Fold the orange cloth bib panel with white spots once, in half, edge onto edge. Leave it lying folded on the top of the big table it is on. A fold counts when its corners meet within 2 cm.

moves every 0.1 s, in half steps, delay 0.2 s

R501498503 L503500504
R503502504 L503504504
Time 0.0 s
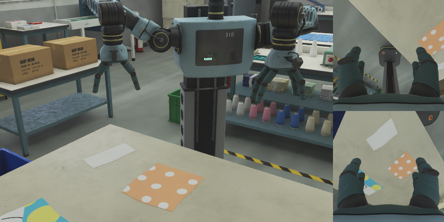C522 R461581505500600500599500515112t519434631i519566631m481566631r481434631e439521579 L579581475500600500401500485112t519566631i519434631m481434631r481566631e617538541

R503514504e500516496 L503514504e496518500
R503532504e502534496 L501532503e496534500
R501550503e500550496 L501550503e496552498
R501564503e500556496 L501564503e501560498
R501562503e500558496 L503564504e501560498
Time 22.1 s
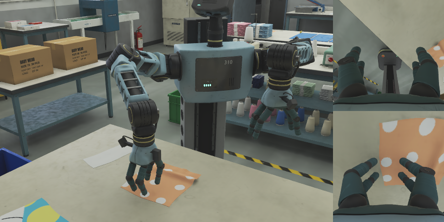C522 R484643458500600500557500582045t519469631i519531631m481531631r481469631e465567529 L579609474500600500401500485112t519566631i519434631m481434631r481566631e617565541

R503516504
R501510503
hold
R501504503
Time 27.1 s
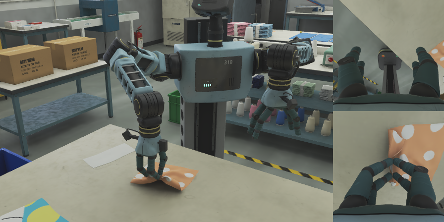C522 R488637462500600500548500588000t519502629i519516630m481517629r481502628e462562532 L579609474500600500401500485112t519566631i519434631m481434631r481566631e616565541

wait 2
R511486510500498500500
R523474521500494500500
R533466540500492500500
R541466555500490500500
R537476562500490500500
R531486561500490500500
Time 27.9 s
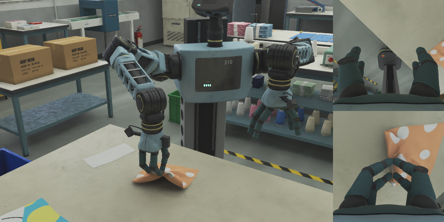C522 R491634466500600500545500589000t519502629i519516630m481517629r481502628e461559535 L579609474500600500401500485112t519566631i519434631m481434631r481566631e617565541

R522494545
hold
R505498512
hold
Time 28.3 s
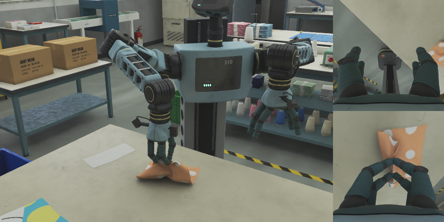C522 R496632474500600499541501591000t519502629i519516630m481517629r481502628e458556539 L579609475500600500401500485112t519566631i519434631m481434631r481566631e616565541

hold
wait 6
R506502514e496506500
R513504527500498500500
R519512542
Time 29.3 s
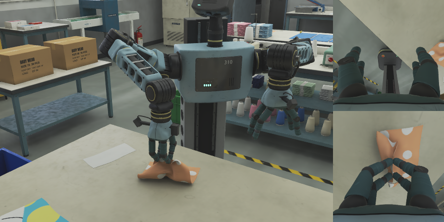C522 R496632475500600500541500591000t519502629i519516630m481517629r481502628e458556539 L579609474500600500401500485112t519566631i519434631m481434631r481566631e616565541

R524518549500496500500
R524526549500496500500
R522532543500494500500
R518534534
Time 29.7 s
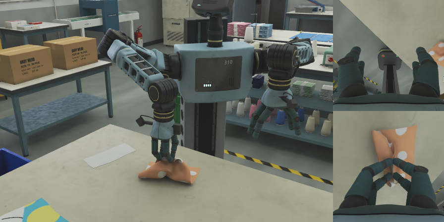C522 R499634481500600500539500592000t519502629i519516630m481517629r481502628e456555541 L579609475500600500401500485112t519566631i519434631m481434631r481566631e616565541

R514530525
R510520516501498498500
hold
hold
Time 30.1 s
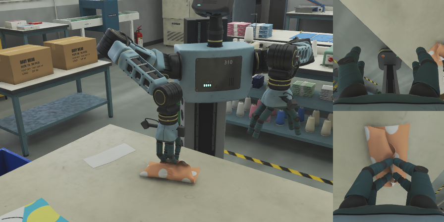C522 R502639486500600500537500593000t519502629i519516630m481517629r481502628e455556541 L579609474500600500401500485112t519566631i519434631m481434631r481566631e616565541

hold
hold
R502488505
R503478508
R503466515
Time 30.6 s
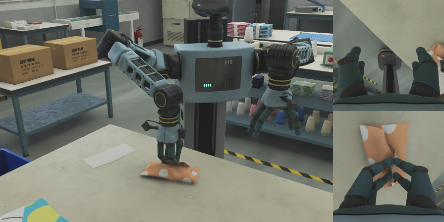C522 R502640486501600500537500593000t519502629i519516630m481517629r481502628e455556541 L579609474500600500401500485112t519566631i519434631m481434631r481566631e616565541

R504460522
R507462531
R507468533
R507476533
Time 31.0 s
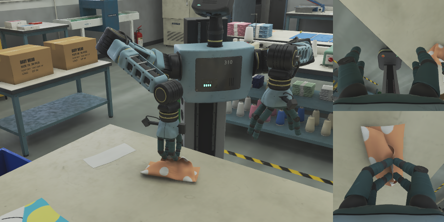C522 R502635489501600500537500593000t519502629i519516630m481517629r481502628e454554544 L579609474500600500401500485112t519566631i519434631m481434631r481566631e616565541

R506482528e490498511
R505488521e493502505
R502494513
hold
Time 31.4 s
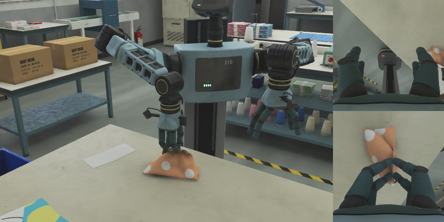C522 R503631493501600500537500593000t519502629i519516630m481517629r481502628e452553546 L579609475500600500401500485112t519566631i519434631m481434631r481566631e616565541

hold
hold
hold
hold
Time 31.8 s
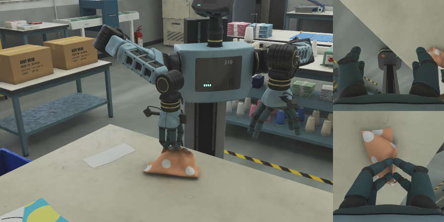C522 R503631494501600500537500593000t519502629i519516630m481517629r481502628e451553546 L579609474500600500401500485112t519566631i519434631m481434631r481566631e616565541

R495500504
R490502506
R484508505
R483516502500498500500
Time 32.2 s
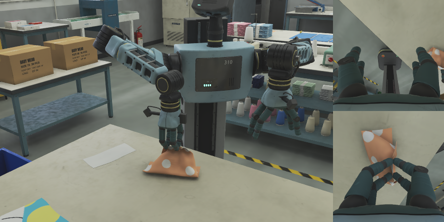C522 R503631494501600500537500593000t519502629i519516630m481517629r481502628e451553547 L579609474500600500401500485112t519566631i519434631m481434631r481566631e616565541

R491522495
R502526488
R511526483499498502500
R515524481499498502500
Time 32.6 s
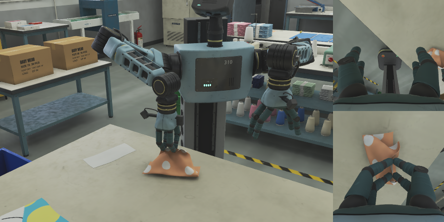C522 R500634494501600500536499593000t519502629i519516630m481517629r481502628e450555546 L579609475500600500401500485112t519566631i519434631m481434631r481566631e616565541

R512522481499496502500
R510520481
R508518484
R506514488500498500500
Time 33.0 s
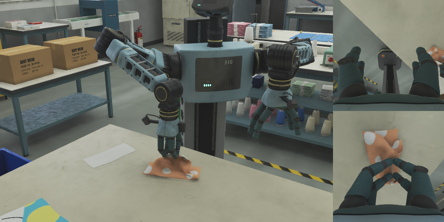C522 R502638491500600500535500594000t519502629i519516630m481517629r481502628e454555543 L579609474500600500401500485112t519566631i519434631m481434631r481566631e616565541

R504508493
hold
hold
hold
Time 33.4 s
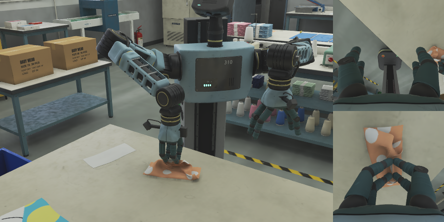C522 R503640488500600501534500594000t519502629i519516630m481517629r481502628e455556541 L579609474500600500401500485112t519566631i519434631m481434631r481566631e616565541

hold
hold
R501484494
R499470484500502500500
R496454469
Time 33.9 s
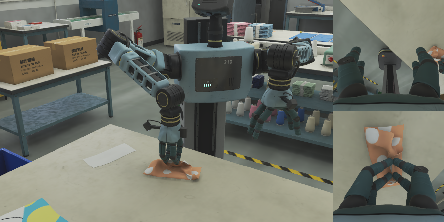C522 R503640488500600500534500594000t519502629i519516630m481517629r481502628e455556541 L579609474500600500401500485112t519566631i519434631m481434631r481566631e616565541

R491450452500502500500
R485458438
R481472429
R482490423
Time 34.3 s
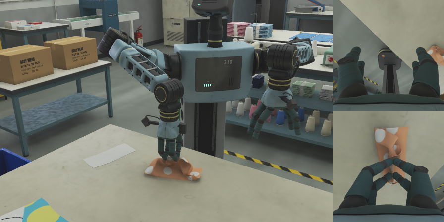C522 R501633480500600501535499594000t519502629i519516630m481517629r481502628e458555540 L579609475500600500401500485112t519566631i519434631m481434631r481566631e616565541

R483508421
R484524424
R485538429
R489548440e535550459
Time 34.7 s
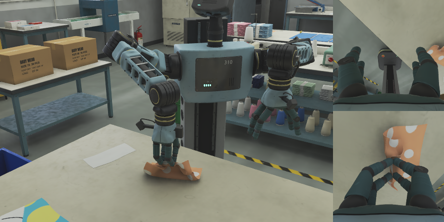C522 R498633468500600501535499594000t519502629i519516630m481517629r481502628e463558534 L579609474500600500401500485112t519566631i519434631m481434631r481566631e616565541

R491554452
R493552465
R497544476
R498528487
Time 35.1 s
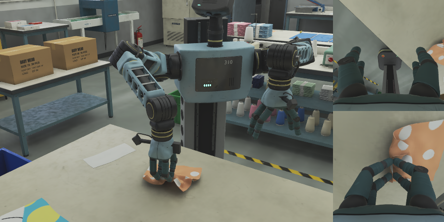C522 R496641459500600501535499594000t519502629i519516630m481517629r481502628e468565528 L579609474500600500401500485112t519566631i519434631m481434631r481566631e617565541

R500514496
hold
hold
hold
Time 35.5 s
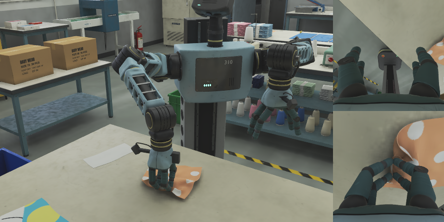C522 R496645458500600501535499594000t519502629i519516630m481517629r481502628e470568526 L579609474500600500401500485112t519566631i519434631m481434631r481566631e617565541

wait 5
R500498500t500518486i500467480m500469482r500526478
R498498499t500499497i500483493m500485494r500505494
Rt500481501i500506500m500506501r500478502
Rt500470503i500515502m500514502r500468503
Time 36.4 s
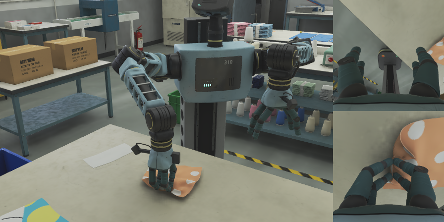C522 R496645457500600500535500594000t519502629i519516630m481517629r481502628e470568526 L579609474500600500401500485112t519566631i519434631m481434631r481566631e616565541

Rt500469502i500520502m500518502r500466502
Rt500483501i500513502m500512502r500480501
Rr500493500
Rm500501500
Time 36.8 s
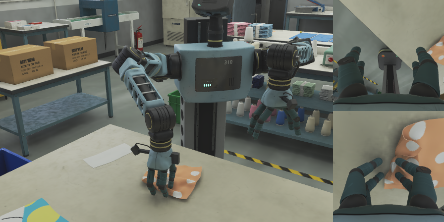C522 R496645457500600500535500594041t519471631i519528631m481528631r481472631e470568526 L579609474500600500401500485112t519566631i519434631m481434631r481566631e616565541

Rt500501500
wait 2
R500478504495502502500t500490500i500510500m500510500r500490500
R497458510488504505500
R491434525480506508500
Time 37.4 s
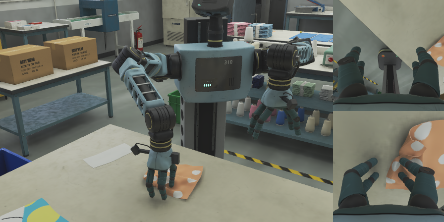C522 R496644457500600499535501594054t519465631i519535631m481535631r481465631e470568527 L579609474500600500401500485112t519566631i519434631m481434631r481566631e617565541

R481420544474508511500e445436557
R470422566468510515500e428432577
R461436583465510515500
R455462594464510517500
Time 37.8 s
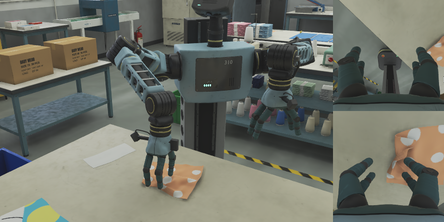C522 R493634462494599487538514591065t519460631i519540631m481540631r481460631e462558535 L579609474500600500401500485112t519566631i519434631m481434631r481566631e616565541

R456488597465510515500
R465512583468510515500
R475528566470508514500
R485536542476508512500
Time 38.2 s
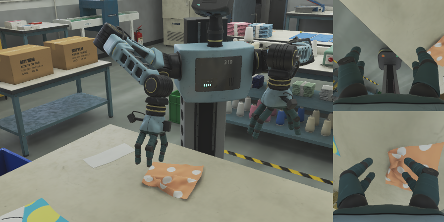C522 R485630476484593468541536584065t519459631i519540631m481540631r481459631e450551550 L579609475500600500401500485112t519566631i519434631m481434631r481566631e616565541

R493536526482506509500
R497526514
R501514507
hold
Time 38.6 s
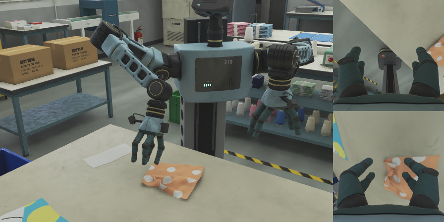C522 R483635481478588458542548577065t519459631i519540631m481540631r481459631e448551552 L579609474500600500401500485112t519566631i519434631m481434631r481566631e616565541

hold
hold
hold
R521496507503496499500t500510500i500490500m500490500r500505500 L503498504500522500500t500488500i500512500m500512500r500488500
R543494509508494497500 L503498504500548500500
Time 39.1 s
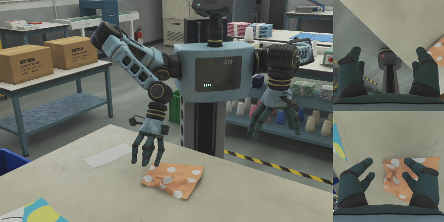C522 R483636481478588458542548577065t519459631i519540631m481540631r481459631e448551552 L579609474500600500401500485112t519566631i519434631m481434631r481566631e616565541

R575494512517490493500t500505500i500495500m500495500r500505500e533496468 L503500504500584500500t500489500i500511500m500511500r500489500
R596494514525486491500t500503500i500496500m500496500r500505500e532510456 L503500504500610500500t500489499i500510499m500510499r500490499
R607500515531482489500r500505500e539518448 L503500504500630500500t500489500i500511500m500511500r500489500
R609506516536478487500t500501500i500499500m500499500r500501500e543520444 L501498503499638502500t500489500i500511500m500511500r500489500
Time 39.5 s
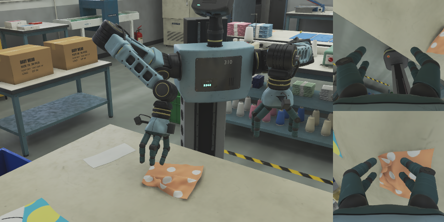C522 R492635482481591463539541582049t519468631i519533631m481533631r481465631e452550548 L579609475500600500402500521088t519552631i519447631m481447631r481553631e617566541

R601514514537476485500t500505499i500493499m500493499r500506499 L501500503500642500500t500488500i500512500m500512500r500488500
R588522512538476484500t500501500i500499500m500499500r500503500 L503500504500642500500t500488500i500511500m500511500r500489500
R565526509535478485500r500502500 L503500504500642500500t500490500i500511500m500511500r500489500e496504498
R546528506532480485500t500498500i500502500 L501498503500642500500t500495500i500505500m500505500r500495500
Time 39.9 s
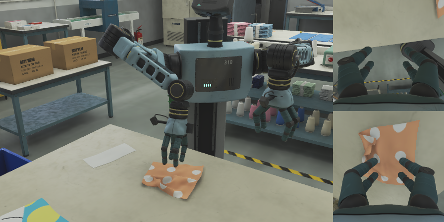C522 R509638484491598480531521593041t519471631i519528631m481529631r481469631e459553540 L579609475500600500444500583060t519536631i519461631m481461631r481539631e617567540

R527526505526484489500 L501498503500644500500t500497500i500505500m500505500r500495500
R514524503521486491500 L501498503500644500500t500497499i500504499m500504499r500496499
R505526503514492494500 L503500504502644501500t500491499i500513498m500513498r500487498
R504526502 L503500504502642501500t500497499i500504499m500504499r500496499e495504497
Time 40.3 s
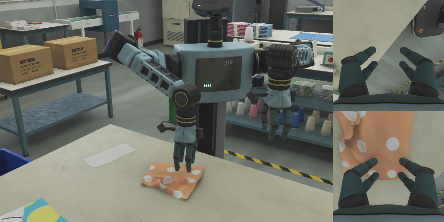C522 R515642485499600496523504597045t519470631i519530631m481530631r481469631e462558535 L579609474500600500520500598047t519531631i519467631m481467631r481533631e617568540

R502524501 L503500504500642500500t500502500i500499500m500499500r500501500
R501518503 L501500503500642500500t500505501i500496501m500496501r500504501
R505510503 L501498503500644500500
R511504506 L501498503500644500500
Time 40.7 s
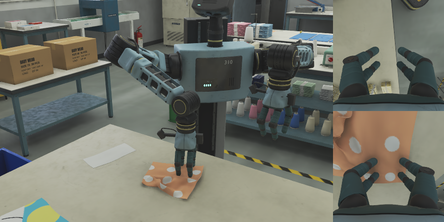C522 R515646485500600500521500598045t519469631i519530631m481530631r481469631e463560533 L579609474500600500583500555042t519529631i519471631m481471631r481529631e617568540

R522502509 L501498503500644500500e495502502
R532502512i500501500m500501500 L503500504500642500500
R543502518 L503500504500642500500
R548502521 L503500504500640500500
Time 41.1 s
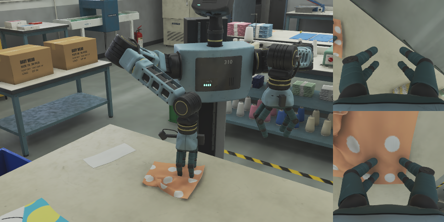C522 R517646486500600500521500598044t519469631i519530631m481530631r481469631e465560532 L579609474500600500598500480045t519531631i519470631m481470631r481530631e617569540

R550502522m500502500e530500486 L501500503500626500500
R550502522e524510483 L502500505500606500500
R544502519i500502501e517518484 L502506514500576500500
R536500514e512520486 L500514525500550500500
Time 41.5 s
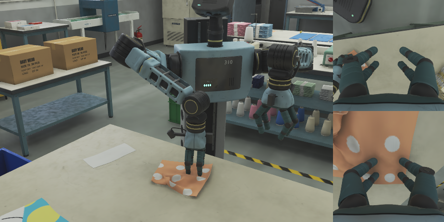C522 R525646489500600500521500598044t519469631i519530631m481530631r481469631e469559531 L579609475500600500561500421045t519531631i519470631m481470631r481530631e617570539

R524494510e506514492 L491528538500536500500e543508504
R512484506497498501500e498502499 L479538548500534500500
R494470503489494499500 L460548551500536500500
R477460501479488496500m500499500 L444554552500538500500
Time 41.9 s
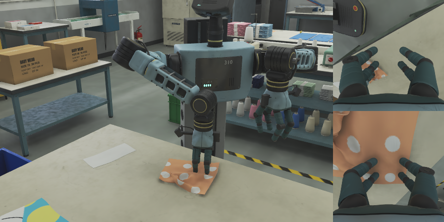C522 R529646490500600500521500598046t519469631i519531631m481531631r481469631e470561529 L578612479500600500538500408045t519531631i519470631m481470631r481530631e623571540

R461454493471484494500i500499499 L428556548499538502500
R451456486465480493500 L417558542502538501500
R449462476463480492500 L409556536502536501500
R450470471463478492500 L405556531502536501500
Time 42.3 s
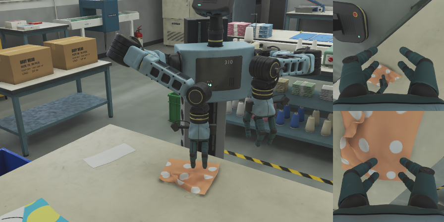C522 R524639489503599486513513598045t519469631i519531631m481531631r481469631e462558535 L568621487500600500518500402045t519531631i519470631m481470631r481530631e623575539

R456482472463478492500 L402554528499536502500
R464492474465478493500 L403552526499534502500e429520494
R475502483469482495500e459514531 L409546522499532502500
R485506490473484495500 L420540519499530502500
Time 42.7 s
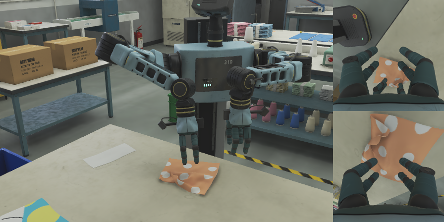C522 R517636484510594468503532595045t519469631i519530631m481530631r481469631e451559542 L552630491500600500498500400045t519531631i519470631m481470631r481530631e613579537

R495506497481490497500 L434532515499526502500
L448526513499522502500
L468516510
L483508507500508500500
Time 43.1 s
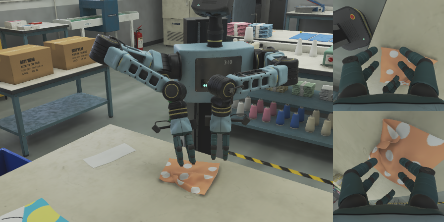C522 R515637482515589458497543590045t519469631i519530631m481530631r481469631e447561545 L540636493500600500483500401045t519531631i519470631m481470631r481530631e603582538

hold
hold
hold
hold
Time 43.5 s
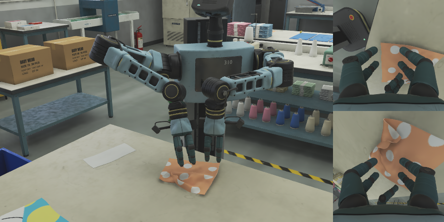C522 R515637482515589457497544590045t519469631i519530631m481530631r481469631e447561546 L538637494500600501480501402045t519531631i519470631m481470631r481530631e601582538

hold
hold
L505498503
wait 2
L503498504
hold
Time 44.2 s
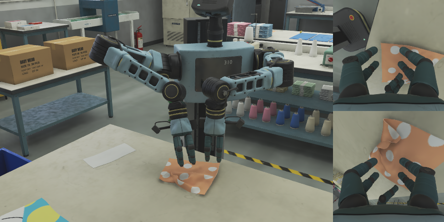C522 R515637482515589457497544590045t519469631i519530631m481530631r481469631e447561546 L538637494500600501480501402045t519531631i519470631m481470631r481530631e601582538

hold
R497500496500502500500t500494500i500506500m500506500r500494500 L496514500499504502500
R495504493500504500500t500493500i500508500m500508500r500493500 L492530498499506502500
R492510489 L490542497
R492514489500506500500t500497500r500496500 L492542498500504500500
R493516487499506502500 L496536498
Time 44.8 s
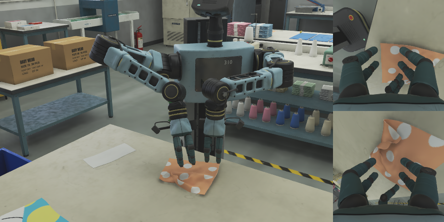C522 R514637481515589457498543590055t519464631i519536631m481535631r481465631e447561545 L538640494500600500478500402045t519531631i519470631m481470631r481530631e600584538

R494516486499508502500 L499528502498502499500
R494512481498508504500 L501518503
R492510476498510504500 L501510503
R489506469499512506500 L502506501
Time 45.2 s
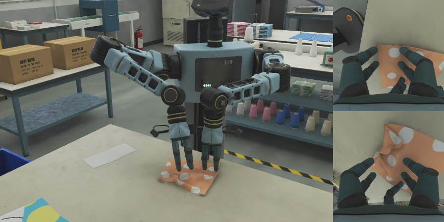C522 R513640479513589457501543590060t519462631i519538631m481538631r481462631e449561543 L537646493500600500476500403045t519531631i519470631m481470631r481530631e599587538

R487504464499516506500
R483502459501518507500
R479500453501520507500
R476496451501522507500
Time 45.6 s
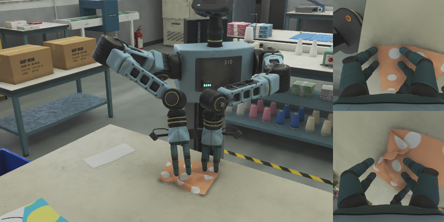C522 R510642473506590456507544590060t519462631i519538631m481538631r481462631e452561540 L537646493500600499476499403045t519530631i519470631m481470631r481530631e599587538

R472496449501522507500 Lr500501500
R470494450499522506500
R468494449499522506500 Lt500501500
R466496448501520507500
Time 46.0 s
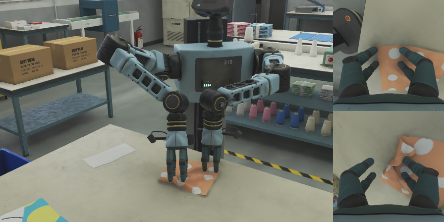C522 R506641466498590456515543589060t519462631i519538631m481538631r481462631e457560537 L537646493500600499476499403045t519530631i519470631m481470631r481530631e599587538

R466498448501520507500
R466498448499516506500
R467498451500514504500 Lr500502500
R469498452502510501500
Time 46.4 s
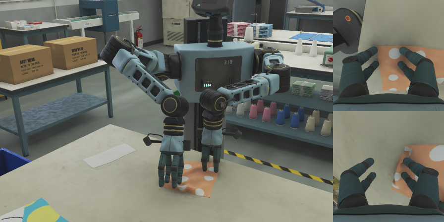C522 R500641456490590458524543587060t519462631i519538631m481538631r481462631e461561534 L537647493500600499476499403045t519530631i519470631m481470631r481530631e599587538

R470494455504508500500m500499500
R473486457
R477478463505504498500 Lr500500501
R484466471505502498500 Lt500502501
